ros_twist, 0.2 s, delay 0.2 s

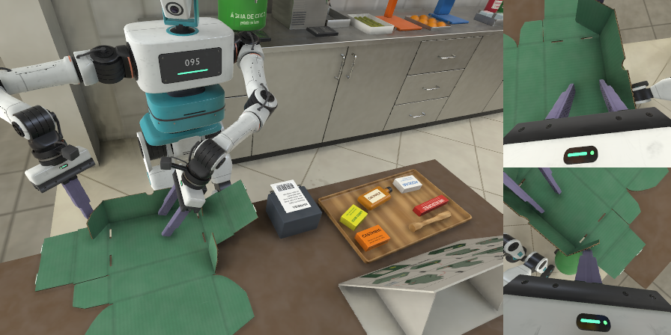R 423 -391 868, 26 13 -96, 43 -90 0, 0. L 492 -215 821, -11 -50 -86, -99 12 6, 61. Base. Camera 1042 -278 1502, -64 38 -67, 46 89 6

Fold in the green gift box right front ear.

right_twist: {linear: {x: 0.002, y: 0.138, z: -0.041}, angular: {x: 0.00, y: 0.00, z: 0.00}}
right_gripper: {position: 0.000}
left_twist: {linear: {x: 0.000, y: 0.000, z: 0.000}, angular: {x: 0.00, y: 0.00, z: 0.00}}
left_gripper: {position: 0.062}
cmd_vel: {linear: {x: 0.000, y: 0.000}, angular: {z: 0.00}}
